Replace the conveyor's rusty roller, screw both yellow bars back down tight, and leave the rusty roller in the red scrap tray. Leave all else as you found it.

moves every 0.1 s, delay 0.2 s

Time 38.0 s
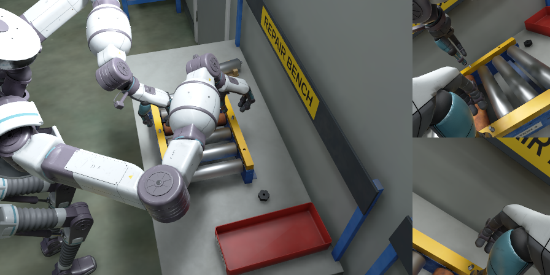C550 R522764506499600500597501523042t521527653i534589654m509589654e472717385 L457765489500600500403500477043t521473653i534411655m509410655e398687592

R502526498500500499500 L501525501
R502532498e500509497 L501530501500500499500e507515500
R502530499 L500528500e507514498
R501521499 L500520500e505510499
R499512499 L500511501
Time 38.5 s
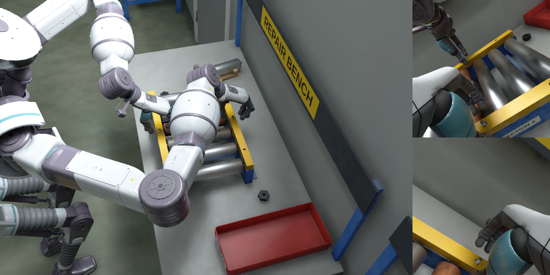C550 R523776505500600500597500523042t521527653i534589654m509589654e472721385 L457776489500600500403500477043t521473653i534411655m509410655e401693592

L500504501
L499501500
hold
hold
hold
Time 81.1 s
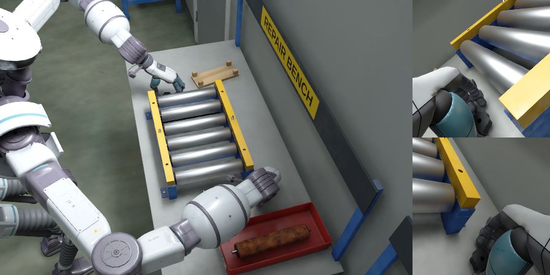C550 R547801437500600500552500585056t521520653i534596655m509596654e445733347 L457802559500600500400500497057t521480654i534404655m509403654e350717638

Rt500503500i500498500m500499500 L500501500t500498499i500502500m500501500
R500501500t500507500i500495500m500495500 Lt500494499i500505500m500505500
Lt500495500i500505500
Ri500495500m500495500 Lt500496500i500505500m500505500
Rt500504500i500495500m500496500 Lt500497500i500505500m500505500
Ri500495500m500496500 Lt500497500i500505500m500504500
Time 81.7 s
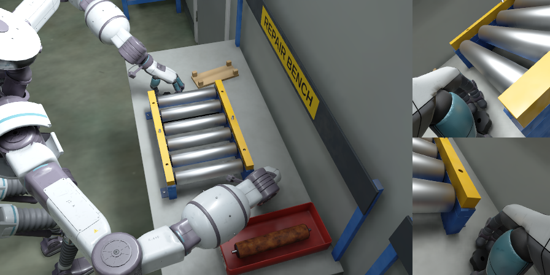C550 R547801437500600500552500585046t521526653i533592655m509592654e445733347 L457802559500600500400500498049t522476653i534408655m509407654e350717638

Rt500504500i500495500m500496500 Lt500497500i500505500m500505500
Rt500504500i500495500m500496500 Lt500496500i500505500m500504500
Rt500504500i500495500m500496500 Lt500496500i500506500m500504500
Rt500499500i500499500m500496500 Lt500496500i500506500m500504500
Ri500501500m500495500 Lt500501500i499500500m500504500
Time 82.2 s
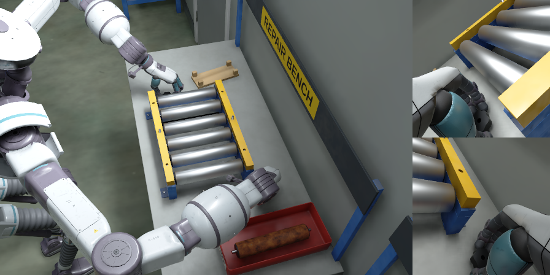C550 R547801437500600500552500585035t521530653i534584655m509586654e445733347 L457802559500600500400500498037t522472653i534416655m509414654e350717638

Rt501509498i499495499m500498499 Lt500499500i499502500m501500500
Rt502519496i499491498m500495498 Lt500490498i499506498m500502499
R500499500t501516496i499493498m500497498 L500499500t501481496i499510498m500506498
R500490500t501515496i499492498m499495498 L500491500
R500478501t501516497i499491498m499494498 L500480500500501500500t502482496i499510497m500508497
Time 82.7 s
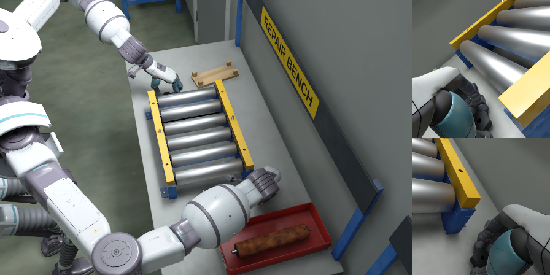C550 R547801437500600500552500585031t522532653i533583655m509583654e445733347 L457802559500600500400500498033t521471653i534419655m509417654e350717638

R499464503500499500500t501515497e499498500 L500468498500503500500i499511497e495480499
R498455506499497500500m500493498e502493502 L499459496500506500500t502482496e493475497
R495452511499497500500e505489505 L500454490500508500500t502480495m499509497e495473496
R494452519500497500500t501516496 L500453483500510501500i498511497e500474494
R491458527500496501500t500515496 L500456475500512501500t502479495e504476493
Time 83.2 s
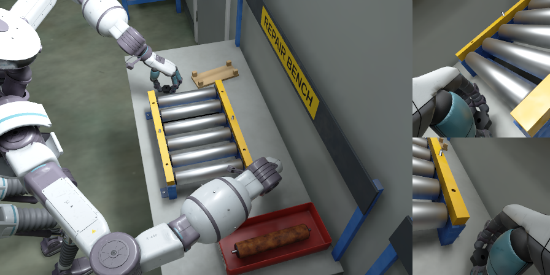C550 R547787438500600500551500586030t522533653i534583655m509584654e446732347 L457789558500600500400500503031t521469653i535420655m509418654e348710637

R489464533500495501500 L500461468500513500500t503478495m500510497e510479490
R487472540500495500500 L499469460500514500500t503476493i498513496m500511496e517483488
R485480544500495500500 L499477454500515500500e522487487
R483487547500495500500 L499485450499516500500e526490485
R483493548500495500500 L500492449499516501500e530494484
